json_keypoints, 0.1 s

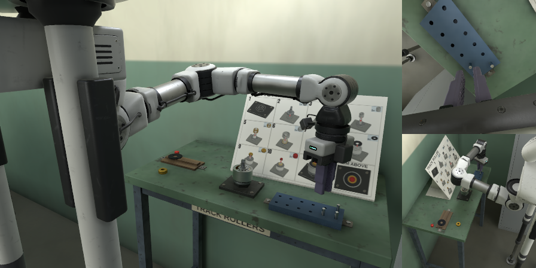R 550 -387 88, 0 0 -100, 88 -47 0, 16. Base. Camera -85 -439 387, 82 50 -29, 52 -85 0
{"arm": {"points": [549.5, -387.1, 207.6, 533.8, -378.6, 87.6, 565.6, -395.5, 87.6]}, "base": [0.0, 0.0, 0.000]}

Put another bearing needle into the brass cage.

{"arm": {"points": [547.6, -392.7, 181.6, 531.3, -385.7, 61.6, 563.6, -401.5, 61.7]}}
